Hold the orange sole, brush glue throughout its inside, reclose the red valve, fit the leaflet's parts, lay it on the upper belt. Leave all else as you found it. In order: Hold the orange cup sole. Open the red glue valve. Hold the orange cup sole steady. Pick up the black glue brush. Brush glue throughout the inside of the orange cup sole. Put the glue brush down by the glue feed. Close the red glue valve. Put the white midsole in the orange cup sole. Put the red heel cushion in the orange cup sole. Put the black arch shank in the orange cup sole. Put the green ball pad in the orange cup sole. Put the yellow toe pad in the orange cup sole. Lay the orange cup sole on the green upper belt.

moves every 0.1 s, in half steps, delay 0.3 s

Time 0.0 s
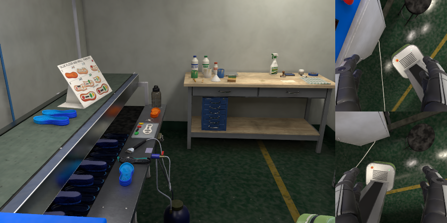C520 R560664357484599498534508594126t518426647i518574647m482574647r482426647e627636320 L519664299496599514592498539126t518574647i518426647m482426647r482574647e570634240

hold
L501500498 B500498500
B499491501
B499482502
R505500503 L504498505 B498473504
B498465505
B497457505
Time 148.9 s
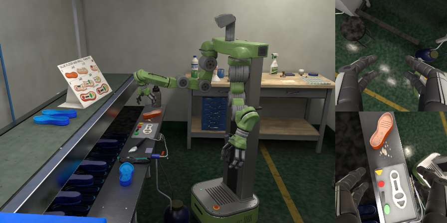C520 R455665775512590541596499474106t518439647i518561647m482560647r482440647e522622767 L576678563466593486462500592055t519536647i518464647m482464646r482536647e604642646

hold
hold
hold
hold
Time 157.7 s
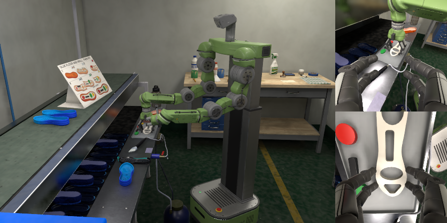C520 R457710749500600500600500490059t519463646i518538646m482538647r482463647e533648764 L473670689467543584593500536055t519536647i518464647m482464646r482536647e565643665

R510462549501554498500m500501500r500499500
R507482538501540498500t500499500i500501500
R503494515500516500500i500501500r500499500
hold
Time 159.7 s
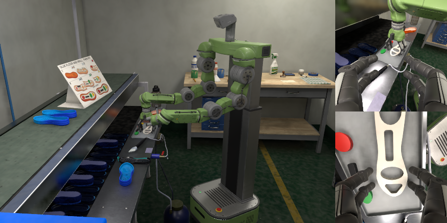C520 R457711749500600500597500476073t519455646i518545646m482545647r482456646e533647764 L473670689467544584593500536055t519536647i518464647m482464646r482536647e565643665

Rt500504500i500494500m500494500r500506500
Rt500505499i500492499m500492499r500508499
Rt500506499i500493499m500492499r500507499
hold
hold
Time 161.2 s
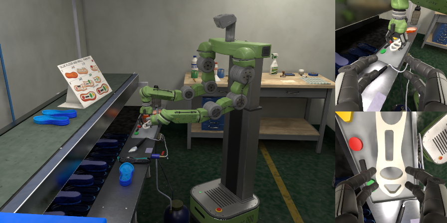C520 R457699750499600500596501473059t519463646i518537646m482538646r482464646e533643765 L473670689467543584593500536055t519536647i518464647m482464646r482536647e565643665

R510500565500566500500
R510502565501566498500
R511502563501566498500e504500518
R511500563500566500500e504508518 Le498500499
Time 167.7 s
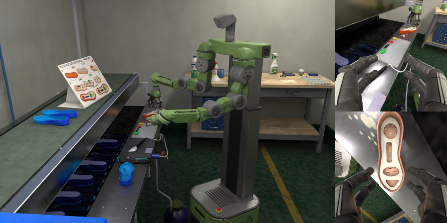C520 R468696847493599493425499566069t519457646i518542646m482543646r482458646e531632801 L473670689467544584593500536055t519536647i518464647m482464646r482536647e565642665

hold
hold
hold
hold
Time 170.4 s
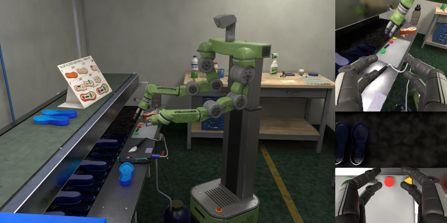C520 R436694773454589504508500600041t519472647i518528647m482528647r482472646e543636771 L473670689467544584593500536055t519536647i518464647m482464646r482536647e565641665

R503502499
R503516499e496514500 Le498498499
R504532497
R504544497
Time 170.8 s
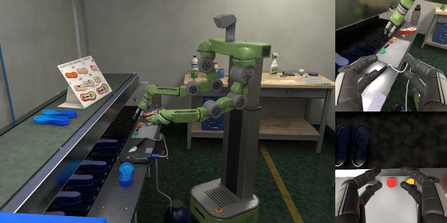C520 R436694773453588504508500600041t519472647i518528647m482528647r482472646e543636771 L473670689467544584593500536055t519536647i518464647m482464646r482536647e565641665

R504548497500500500500
R505542498
R504532497
R503522499
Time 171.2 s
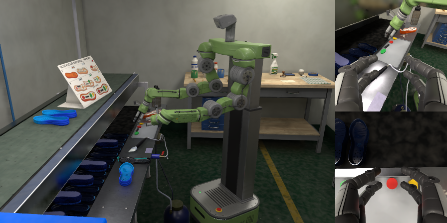C520 R437701772453588504508500600041t519472647i518528647m482528647r482472646e543639771 L473670689467544584593500536055t519536647i518464647m482464646r482536647e565641665

R503518499
Re497528501
R502502501
hold
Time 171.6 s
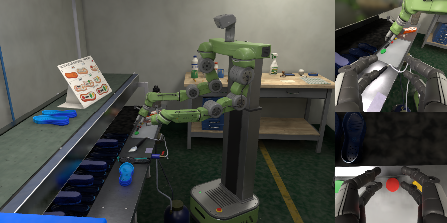C520 R437708772453588504508500600041t519472647i518528647m482528647r482472646e543642770 L473670689467544584593500536055t519536647i518464647m482464646r482536647e565641665

hold
Rt500503500i500497500m500498500r500502500
Rt500505500i500495500m500495500r500505500
Ri500495500
Rt500505500i500495500m500495500r500505500
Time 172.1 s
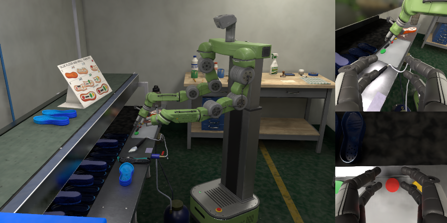C520 R437709772453588504508500600041t519472647i518528647m482528646r482471646e543644770 L473670689467543584593500536055t519536647i518464647m482464646r482536647e565641665

Rt500503500m500496500r500505500
Rt500503499i500495499m500496499r500504499
Rm500496499r500504499
Rt500503499i500496499m500495499r500504499
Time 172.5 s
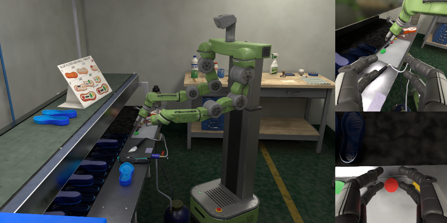C520 R437709772453588504508500600029t519478647i518523647m482524646r482476646e543644770 L473670689467543584593500536055t519536647i518464647m482464646r482536647e565641665

Rt500502500
hold
hold
R503480499t500497501i500503501m500498501r500502501
R503458499r500503501e502498501 Le498498499
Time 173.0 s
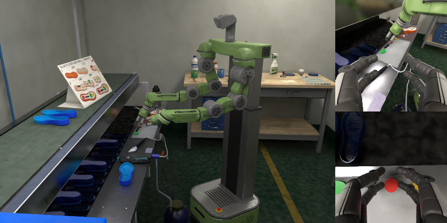C520 R437709772453588504508500600021t519482646i518518646m482523646r482477646e543644770 L473670689467544584593500536055t519536647i518464647m482464646r482536647e565641665

R501438503e500498500 Le498496499
R502438508498502499500m500497499
R500444530497510501500m500496499r500504499
R499458552496516500500
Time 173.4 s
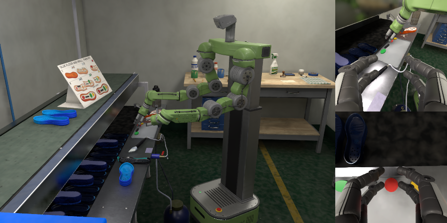C520 R437704772453588504508500600025t519479647i518520646m482523648r482477647e544643770 L472670689467544584593500536055t519536647i518464647m482464646r482536647e565641665

R499474572496522500500m500496499
R501488582495526502500r500504498
R507498588495526502500m500495498r500505498
R512500586493526501500
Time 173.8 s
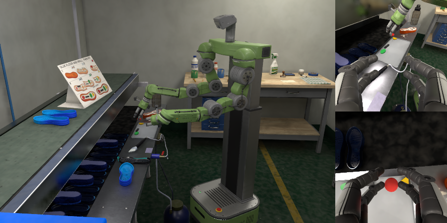C520 R436693780453588505516503599026t519479647i518521647m482523647r482477648e543641772 L473670689467543584593500536055t519536647i518464647m482464646r482536647e565641665

R517498586494526503500
R522498585494526503500m500495498
R525498584495528504500m500494498r500505498
R526496582495528504500
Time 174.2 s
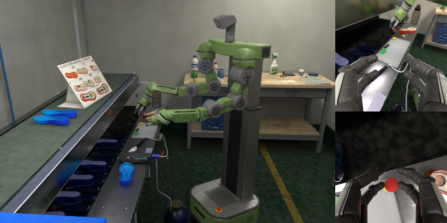C520 R438693798454588509534508594026t519479647i518521647m482522647r482478647e542640775 L472670689467544584593500536055t519536647i518464647m482464646r482536647e565641665

R530498582495526504500r500506498
R537500579494526503500m500494499
R540504574496526503500
R538510564496524503500m500493499
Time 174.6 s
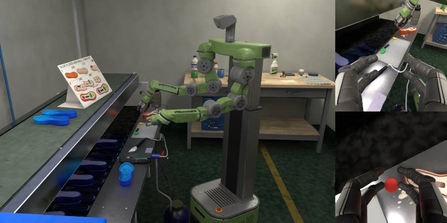C520 R442693816454587515551513585026t519479647i518521647m482522646r482478646e544640779 L473670689467544584593500536055t519536647i518464647m482464646r482536647e565641665

R527522542499516502500r500507499
R515532519
R504534505502502501500m500493498
R503530499
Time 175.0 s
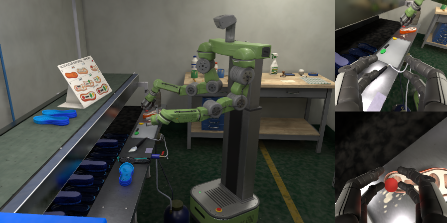C520 R450695830455587519565518574026t519479647i518521647m482522647r482478646e546641782 L473670689467544584593500536055t519536647i518464647m482464646r482536647e565641665

R502518496r500508498
R504506497500500500500m500492498
hold
Rm500492497
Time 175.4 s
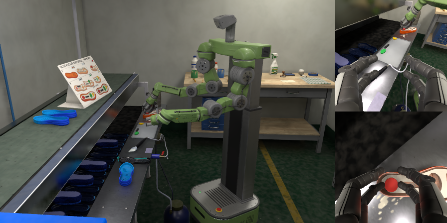C520 R450702832455587520566517573026t519479647i518521647m482522647r482478647e546643782 L472670689467544584593500536055t519536647i518464647m482464646r482536647e565641665

hold
R501500498r500508497
R498502499
R498504499
R498504499r500508497
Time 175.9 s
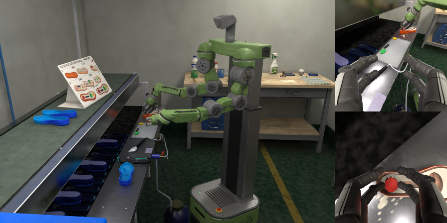C520 R450702832455587520566517573026t519479647i518521647m482522647r482478647e546643782 L473670689467544584593500536055t519536647i518464647m482464646r482536647e565641665

Rm500491498
R501500498r500509498
hold
R503498499m500491497
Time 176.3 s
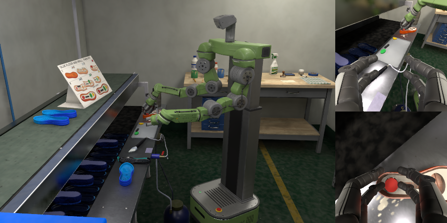C520 R450703832455587520566517573026t519479647i518521647m482522647r482478646e546644782 L472670689467544584593500536055t519536647i518464647m482464646r482536647e565641665

Rt500499500i500502500m500492497r500508498
Rt500494500i500506500m500497498r500502498
Ri500506500m500498498r500501498
Rm500499498r500500498
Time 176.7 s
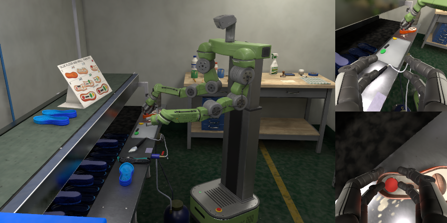C520 R449704832455587520566517573026t519479647i518521647m482522647r482478647e546644782 L473670689467544584593500536055t519536647i518464647m482464646r482536647e565641665

Rm500500499r500500499
Rm500501499r500500499
Rm500501500r500499500
Rm500501500
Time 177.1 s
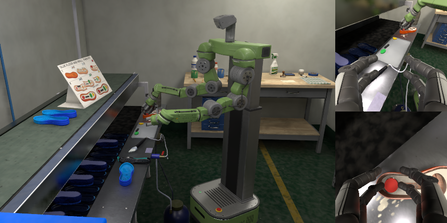C520 R449704832455587520566517573037t519473647i518526647m482523645r482477645e546644782 L473670689467544584593500536055t519536647i518464647m482464646r482536647e565641665

Rm500502501r500498501
Rm500503501r500497501
Rm500503501
R503486499
R503472499499500497500
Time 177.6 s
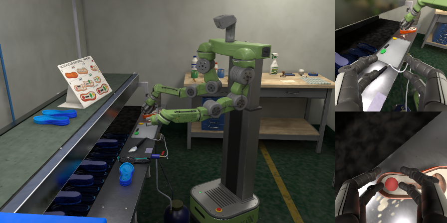C520 R449704832455587520566517573038t519473647i518527647m482524645r482476645e546644782 L473670689467544584593500536055t519536647i518464647m482464646r482536647e565641665

R500468500497498489500
R496474498494498481500
R494482499491498475500
R494486499491498470500
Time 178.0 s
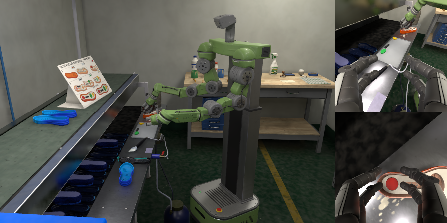C520 R450701832455587520566517573038t519473647i518527647m482527646r482473646e545643782 L473670689467544584593500536055t519536647i518464647m482464646r482536647e565641665

R494488499490498467500
R494488499491498470500
R496490498491498475500
R499492497494498478500
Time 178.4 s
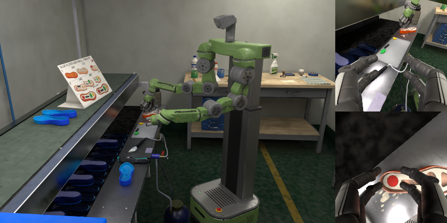C520 R449698831470594515567510574038t519473647i518527647m482527646r482473646e536637787 L473670689467544584593500536055t519536647i518464647m482464646r482536647e565641665

R501494498496498486500
hold
hold
R503496499
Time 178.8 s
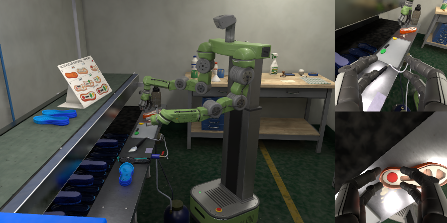C520 R448696831489599509567501574038t519473647i518527647m482527646r482473646e524630791 L472670689467544584593500536055t519536647i518464647m482464646r482536647e565641665

hold
hold
R496498473501496503500t500496500i500504500m500504500r500496500 Le496486498
R491498445503490506500t500490500i500510500m500510500r500490500e514518471 Le496484498
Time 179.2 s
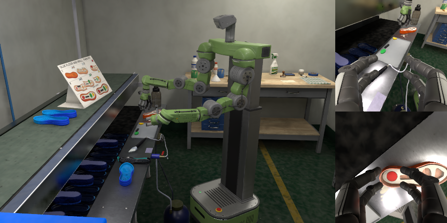C520 R448696831491599508567500575038t519473647i518527647m482527646r482473646e523629792 L473670689467544584593500536055t519536647i518464647m482464646r482536647e565641665

R489498419505484507500t500490500i500510500m500510500r500490500e522526460
R490500406505480507500e524526456 Le498498499
R485494401504480509500
R485498401504480509500
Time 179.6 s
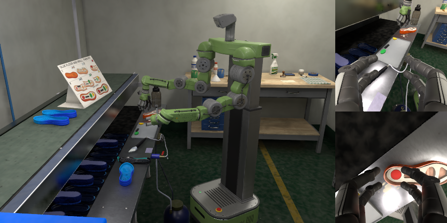C520 R446696826489599509564501577045t519469647i518530647m482530646r482470646e524630789 L472670689467544584593500536055t519536647i518464647m482464646r482536647e565639665

R485500403503480511500
R483500402501480510500
R485498401502480508500
R485498401504480509500
